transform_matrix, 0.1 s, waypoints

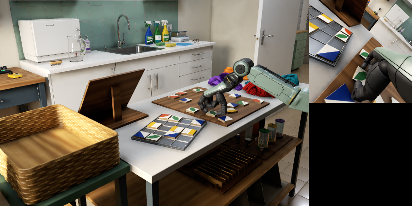R 499 188 14, 0 0 -100, 93 36 0, 26, tips 22 24 129, 22 86 130, 8 52 89, -13 48 79. Base. Camera -402 1028 488, 82 -48 -32, -51 -86 -2
matrix: -0.358 0.934 -0.003 0.499 0.934 0.358 0.002 0.188 0.002 -0.002 -1.000 0.014; gripper: 0.026; thumb: 0.022 0.024 0.129; index: 0.022 0.086 0.130; middle: 0.008 0.052 0.089; ring: -0.013 0.048 0.079
base: 0.000 0.000 0.000

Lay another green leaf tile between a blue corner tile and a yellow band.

matrix: -0.363 0.932 -0.005 0.500 0.932 0.363 0.001 0.189 0.003 -0.004 -1.000 0.019; gripper: 0.010; thumb: 0.023 0.028 0.127; index: 0.023 0.081 0.129; middle: 0.008 0.053 0.084; ring: -0.013 0.048 0.074
base: 0.001 0.000 0.000
